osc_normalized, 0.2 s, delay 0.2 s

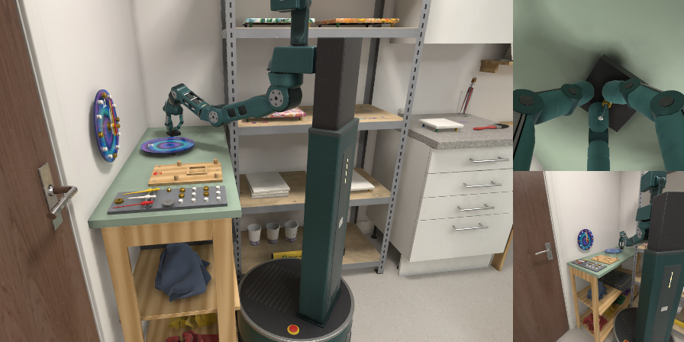R 775 -116 897, 26 -11 -96, -88 38 -28, 10, tips 0 -14 152, 11 7 152, -12 7 152. Base. Camera -448 1109 1330, 47 -80 -38, -86 -50 0

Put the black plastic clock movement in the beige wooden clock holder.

[-0.025, 0.012, 0.005, 0.015, 0.036, 0.001, 0.85, 0.000, 0.000, 0.000, 0.000, 0.000, 0.000, 0.000, 0.000, 0.000, 0.000, 0.000, 0.000]
